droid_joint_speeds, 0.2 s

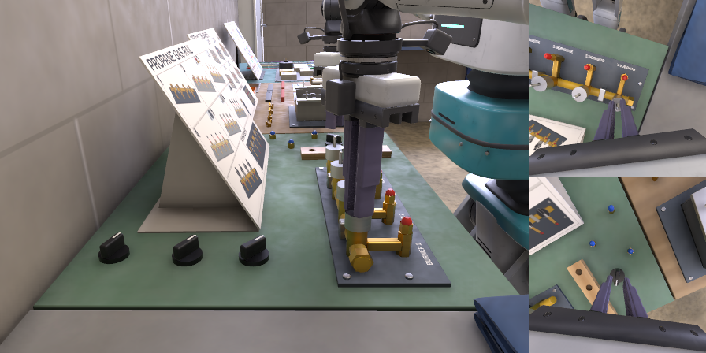R joints 123 59 -121 136 -81 77 108, 312 -228 59, 0 0 -100, -59 -80 0, 26. L joints 100 70 -92 130 97 -93 84, 339 274 82, 1 0 -100, -41 91 0, 13. Torso joints 293. Base. Camera 431 757 316, 5 -93 -37, -100 -4 -3

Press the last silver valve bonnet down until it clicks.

[0.01, 0.01, 0.00, 0.00, 0.00, 0.00, 0.00, 0.80, 0.00, 0.00, 0.00, 0.00, 0.00, 0.00, 0.00, 0.90, -0.001, 0.000, 0.000, 0.00]
